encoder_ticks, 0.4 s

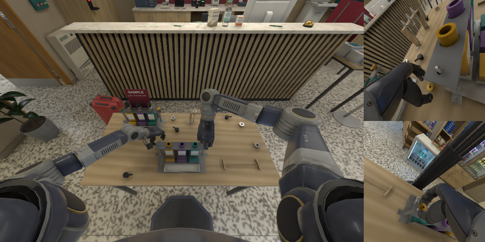R joints 26 75 -95 73 107 -103 -125, 404 -125 166, 0 0 -100, -100 9 0, 15, tips 16 30 124, 24 59 125, 6 61 126, -10 43 56, -22 42 51. L joints 59 55 -108 87 61 -36 -10, 482 150 41, 0 0 -100, -71 71 0, 44, tips 15 -17 124, 24 -76 125, 6 -76 125, -10 -40 66, -21 -39 59. Torso joints 650. Base. Head 0 52. Camera 109 2 724, 61 0 -79, 0 -100 0
2345,2906,966,2875,3268,871,621,15,16,30,124,24,59,125,6,61,126,-10,43,56,-22,42,51,2719,2679,818,3035,2742,1633,1933,44,15,-17,124,24,-76,125,6,-76,125,-10,-40,66,-21,-39,59,650,0,0,2048,2049,2639

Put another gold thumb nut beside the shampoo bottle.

2344,2901,965,2874,3264,875,619,1,17,52,117,22,49,121,6,49,120,-10,43,56,-21,42,51,2719,2678,818,3035,2742,1633,1933,44,15,-17,124,24,-76,125,6,-76,125,-10,-40,66,-21,-39,60,650,0,0,2048,2049,2639
